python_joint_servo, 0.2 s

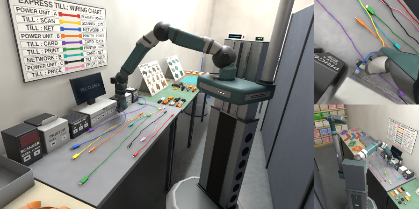R joints 43 66 80 28 -164, 489 -436 841, 37 -57 -73, -36 64 -68, 0, tips 49 52 114, 20 46 120, 5 37 70. Torso joints 752. Base. Camera 842 704 1343, -47 -81 -36, -87 48 5
arm.servo_j([0.755, 1.145, 1.390, 0.495, -2.865])
arm.gripper.move(0.000)
arm.move_thumb(0.049, 0.052, 0.114)
arm.move_index(0.020, 0.046, 0.120)
arm.move_middle(0.005, 0.037, 0.070)
torso.move(0.752)
base.move(0.000, 0.000, 0.000)

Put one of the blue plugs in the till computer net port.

arm.servo_j([0.755, 1.145, 1.387, 0.499, -2.867])
arm.move_thumb(0.041, 0.057, 0.113)
arm.move_index(0.020, 0.044, 0.118)
arm.move_middle(0.006, 0.037, 0.071)
